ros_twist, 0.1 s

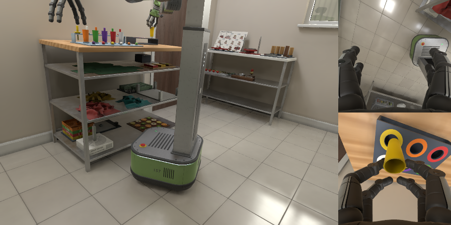R 434 -671 1019, 33 -7 -94, 24 97 1, 34, tips 18 -24 146, 18 25 147, -18 11 143, -18 -11 143. L 333 503 988, 0 0 -100, 0 -100 0, 126, tips 18 74 147, 18 -74 147, -18 -74 147, -18 74 147. Base. Camera -342 1299 962, 25 -91 -34, -95 -29 7

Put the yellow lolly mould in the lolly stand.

right_twist: {linear: {x: -0.002, y: -0.021, z: -0.009}, angular: {x: 0.00, y: 0.00, z: 0.00}}
right_gripper: {position: 0.019}
right_thumb: {thumb_x: 0.000, thumb_y: 0.000, thumb_z: 0.000}
right_index: {index_x: 0.000, index_y: 0.000, index_z: 0.000}
right_middle: {middle_x: 0.000, middle_y: 0.000, middle_z: 0.000}
right_ring: {ring_x: 0.000, ring_y: 0.000, ring_z: 0.000}
left_twist: {linear: {x: 0.000, y: 0.000, z: 0.000}, angular: {x: 0.00, y: 0.00, z: 0.00}}
left_gripper: {position: 0.126}
left_thumb: {thumb_x: 0.000, thumb_y: 0.000, thumb_z: 0.000}
left_index: {index_x: 0.000, index_y: 0.000, index_z: 0.000}
left_middle: {middle_x: 0.000, middle_y: 0.000, middle_z: 0.000}
left_ring: {ring_x: 0.000, ring_y: 0.000, ring_z: 0.000}
cmd_vel: {linear: {x: 0.000, y: 0.000}, angular: {z: 0.00}}
